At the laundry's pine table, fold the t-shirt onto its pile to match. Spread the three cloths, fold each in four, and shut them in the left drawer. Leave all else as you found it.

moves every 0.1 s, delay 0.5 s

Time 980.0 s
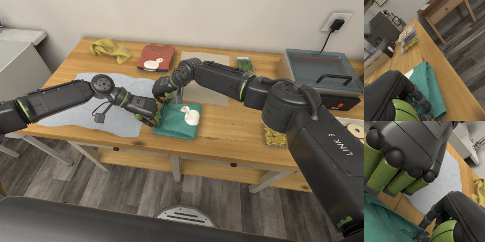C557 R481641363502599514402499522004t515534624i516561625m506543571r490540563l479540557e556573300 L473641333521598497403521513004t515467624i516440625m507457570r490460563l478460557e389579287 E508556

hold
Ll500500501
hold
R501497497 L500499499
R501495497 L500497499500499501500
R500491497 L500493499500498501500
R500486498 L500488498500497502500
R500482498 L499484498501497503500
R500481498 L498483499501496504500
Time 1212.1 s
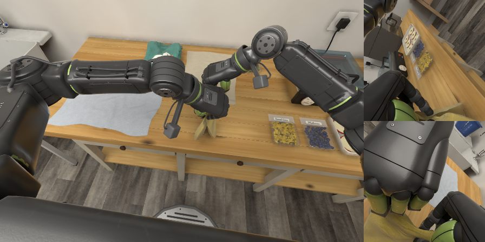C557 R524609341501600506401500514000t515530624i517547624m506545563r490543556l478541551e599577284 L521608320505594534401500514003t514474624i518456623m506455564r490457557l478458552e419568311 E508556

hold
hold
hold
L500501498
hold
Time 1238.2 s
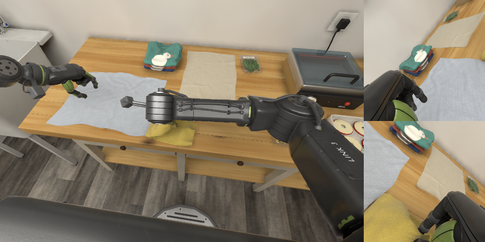C557 R492629332503600500524499597000t514530624i518545624m507545562r490543556l478542551e562581297 L417617355514598515434521428021t515478624i515428625m506457574r490460566l479461559e370556259 E508556

R516514495
R514512495e512501496
R512511496
R508508497
R506506497
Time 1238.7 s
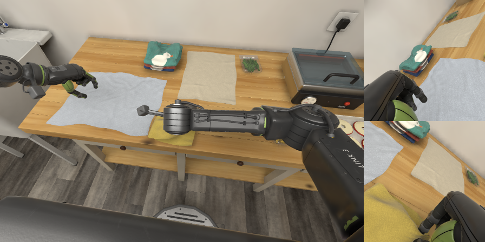C557 R501636330500600501526499597000t514530624i518545624m507545562r490543556l478542551e571585294 L417617355514598515434521428021t515478624i515428625m506457574r490460566l479461559e370556259 E508556

hold
hold
R501500499
hold
hold
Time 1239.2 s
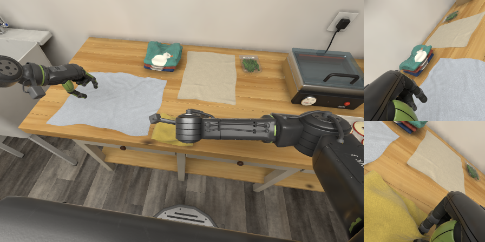C557 R508642328500600501526499596000t514530624i518545624m507545562r490543556l478542551e577587291 L417617355514598515434521428021t515478624i515428625m506457574r490460566l479461559e370557259 E508556

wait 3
R501501499
R501503499
R501505500
R501506500
R501506500
R501506501
R501505500
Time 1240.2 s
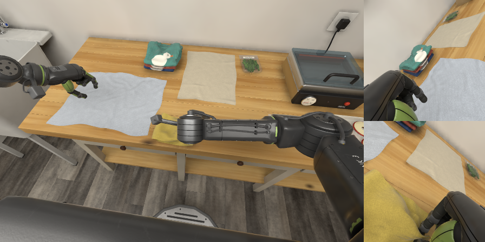C557 R508643328500600501526499596000t514530624i518545624m507545562r490543556l478542551e578587291 L417617355514598515434521428021t515478624i515428625m506457574r490460566l479461559e370557259 E508556

R501504499
L501500499
R501503499
hold
hold
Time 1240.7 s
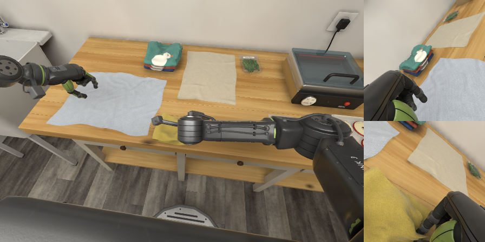C557 R509645329500600501526499596000t514530624i518545624m507545562r490543556l478542551e578588291 L417617355514598515434521428021t515478624i515428625m506457574r490460566l479461559e370557259 E508556

Ri502486493
Rt502509498i500498499m500499503r500499502l500499501
Rt501491500i497523503m500498507r500499503l501499503
Rt501478500i497540502m500499506r500498508l501497506
Rt501475500i498537501m500499508r500499505l501498507
Rt500477499i499533497m500500502
Rt501483499i500521496m500500504r500500502l500500502
Rt500488499i500514497r500500502l500500501
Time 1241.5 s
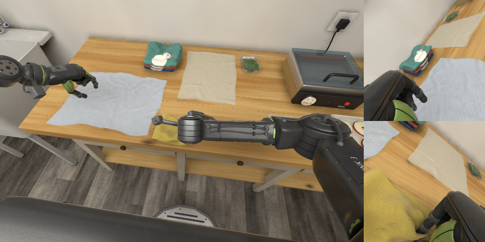C557 R508646330500600501526499596000t514530624i518545624m507545563r490542556l478542551e578589291 L417617355514598515434521428021t515478624i515428625m506457574r490460566l479461559e370557259 E508556

Rt500494499i500497501r500500502
Rt500499500i500491503r500500502
Rt500501500i500490502
Rt500503500
Rt500507501i500494500
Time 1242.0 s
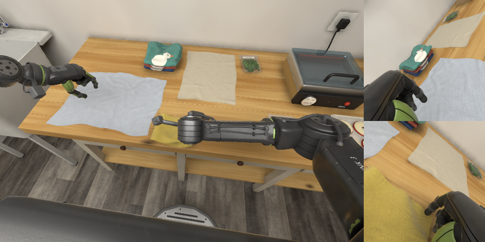C557 R509646329500600501526499596051t515503624i515594624m507543572r490540563l479539559e578589290 L417617355514598515434521428021t515478624i515428625m506457574r490460566l479461559e370557259 E508556

Rt500516501i501487500m500500497r500500497l500501498
Rt500522500i501482499l501500497
Rt500517500i500488499m500500497r500500497l501500497
Rt500511499i500493499m500500497r500500497l501501498
Ri500497500m500500497r500500497l500500498
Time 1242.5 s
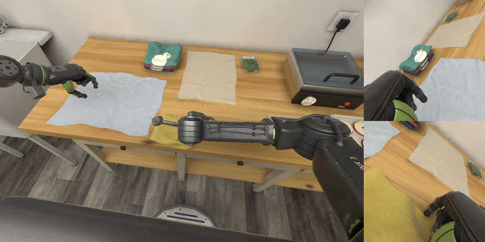C557 R509646329500600501526499596051t516499623i515588625m507543574r490540566l479539559e578589290 L417617355514598515434521428021t515478624i515428625m506457574r490460566l479461559e370557259 E508556

Rt500502500i500499500m500500497r500500497l500500498
Rt500501500m500500497r500501498l500501498
Ri499500500m500501499l500501499
Rm500500501r500501501l500500501
Rt500500501i500500501m500500503r500500502l500499502
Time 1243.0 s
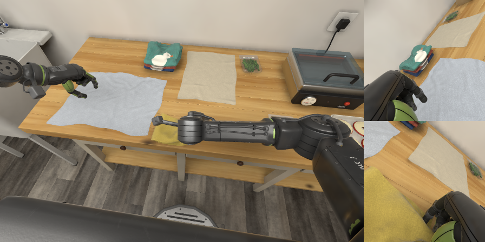C557 R508646329500600501526499596022t515520624i516570624m507543570r490540562l479540556e578589290 L417617355514598515434521428021t515478624i515428625m506457574r490460566l479461559e370557259 E508556

Rm500500503r500500503l500499502
Rm500500503l500500502
Rt500501500i500499500r500500502
Ri500498500l501500502
Rm500500501
Rr500499501
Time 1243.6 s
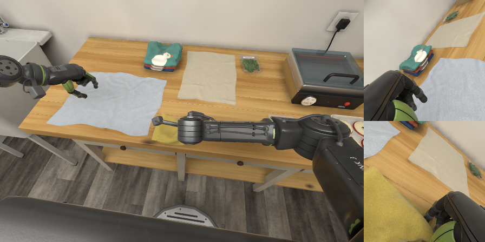C557 R509646329500600501526499596020t515522624i515569625m507544570r490541562l478540556e578589290 L417617355514598515434521428021t515478624i515428625m506457574r490460566l479461559e370557259 E508556

Rt500501500m500500501
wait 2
R501497499
R501492499m500500501
R501484499t500501500
R501478498t500501500
R501477498t500491500i499512500m500500502r500500502l500500502e502487506
R502480499501498500500t500483500i500518500
R505482500501497500500t500485500i500517500
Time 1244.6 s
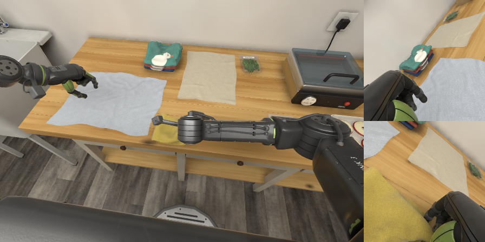C557 R509645329500600501526499596018t515522624i516568625m507543572r491540564l479540558e578588290 L417617355514598515434521428021t515478624i515428625m506457574r490460566l479461559e370557259 E508556

R508484501501497500500i500509500
R512484503501497499500
R516485504501497499500
R519486505502496500500
R522487506502497500500
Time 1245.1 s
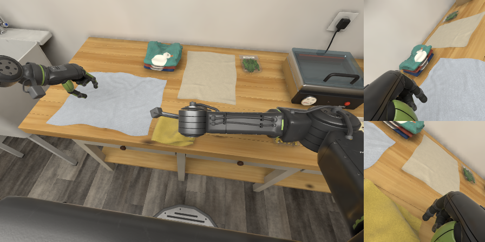C557 R509634329500600502525498597036t515511625i515582626m507543574r491540566l479539560e579583292 L417617355514598515434521428021t515478624i515428625m506457574r490460566l479461559e370557259 E508556

R525488507501497500500
R528489509501497500500e526486490
R532490510501496500500
R534492510501497500500
R537493512501497500500
